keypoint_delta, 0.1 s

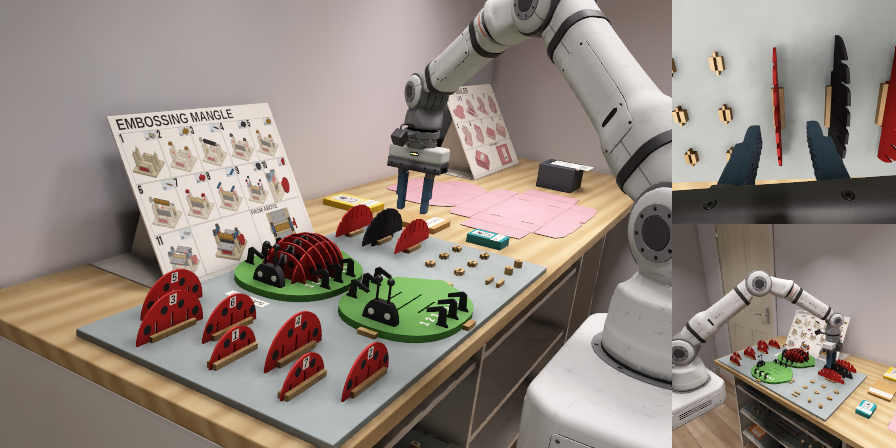R 187 353 1380, 0 100 -1, -87 1 50, 39. Base. Camera 459, 3 28 96, 100 -10 0

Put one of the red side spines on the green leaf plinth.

R502506504497501499500500504 B500500500
